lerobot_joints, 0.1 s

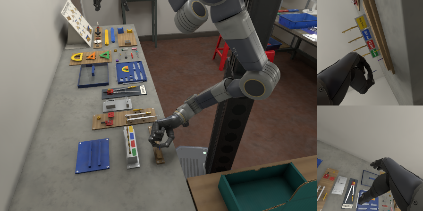R joints -77 65 53 116 -64 -98 -19, 427 -43 469, 0 0 -100, 100 0 0, 96, tips 15 -12 123, 21 106 124, 4 106 125, -13 107 122, -28 104 102. L joints -21 -31 -15 71 -94 -78 58, 221 310 69, 12 94 -31, -99 12 0, 0, tips 17 -39 106, 19 -51 108, 7 -44 68, -10 -41 60, -21 -40 54. Torso joints 766. Base. Camera 187 850 700, 5 -78 -62, -100 -7 0
{"right_j1.pos": -77.0, "right_j2.pos": 65.4, "right_j3.pos": 52.7, "right_j4.pos": 115.6, "right_j5.pos": -63.9, "right_j6.pos": -98.2, "right_j7.pos": -19.1, "right_grip.pos": 100, "right_thumb_x.pos": 14.9, "right_thumb_y.pos": -12.0, "right_thumb_z.pos": 123.1, "right_index_x.pos": 21.1, "right_index_y.pos": 105.6, "right_index_z.pos": 124.2, "right_middle_x.pos": 3.9, "right_middle_y.pos": 106.3, "right_middle_z.pos": 125.3, "right_ring_x.pos": -12.6, "right_ring_y.pos": 106.7, "right_ring_z.pos": 121.6, "right_little_x.pos": -28.2, "right_little_y.pos": 104.3, "right_little_z.pos": 102.2, "left_j1.pos": -20.8, "left_j2.pos": -30.7, "left_j3.pos": -15.2, "left_j4.pos": 71.0, "left_j5.pos": -94.2, "left_j6.pos": -77.6, "left_j7.pos": 58.2, "left_grip.pos": 0, "left_thumb_x.pos": 17.4, "left_thumb_y.pos": -39.0, "left_thumb_z.pos": 106.0, "left_index_x.pos": 19.2, "left_index_y.pos": -50.9, "left_index_z.pos": 107.6, "left_middle_x.pos": 6.5, "left_middle_y.pos": -43.5, "left_middle_z.pos": 68.0, "left_ring_x.pos": -9.5, "left_ring_y.pos": -40.8, "left_ring_z.pos": 60.2, "left_little_x.pos": -21.1, "left_little_y.pos": -40.1, "left_little_z.pos": 54.4, "t1.pos": 765.8, "forward.pos": 0.0, "left.pos": 0.0, "turn_left.pos": 0.0}

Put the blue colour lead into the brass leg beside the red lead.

{"right_j1.pos": -77.0, "right_j2.pos": 65.4, "right_j3.pos": 52.7, "right_j4.pos": 115.6, "right_j5.pos": -63.9, "right_j6.pos": -98.2, "right_j7.pos": -19.1, "right_grip.pos": 100, "right_thumb_x.pos": 14.9, "right_thumb_y.pos": -12.0, "right_thumb_z.pos": 123.1, "right_index_x.pos": 21.1, "right_index_y.pos": 105.6, "right_index_z.pos": 124.3, "right_middle_x.pos": 3.9, "right_middle_y.pos": 106.3, "right_middle_z.pos": 125.3, "right_ring_x.pos": -12.6, "right_ring_y.pos": 106.7, "right_ring_z.pos": 121.6, "right_little_x.pos": -28.2, "right_little_y.pos": 104.3, "right_little_z.pos": 102.2, "left_j1.pos": -21.1, "left_j2.pos": -29.9, "left_j3.pos": -16.6, "left_j4.pos": 73.0, "left_j5.pos": -94.8, "left_j6.pos": -77.8, "left_j7.pos": 54.7, "left_grip.pos": 0, "left_thumb_x.pos": 17.4, "left_thumb_y.pos": -40.3, "left_thumb_z.pos": 105.6, "left_index_x.pos": 19.4, "left_index_y.pos": -48.7, "left_index_z.pos": 105.8, "left_middle_x.pos": 6.5, "left_middle_y.pos": -43.5, "left_middle_z.pos": 67.9, "left_ring_x.pos": -9.6, "left_ring_y.pos": -41.0, "left_ring_z.pos": 60.0, "left_little_x.pos": -20.8, "left_little_y.pos": -40.1, "left_little_z.pos": 54.4, "t1.pos": 765.8, "forward.pos": 0.1, "left.pos": 0.0, "turn_left.pos": 0.0}
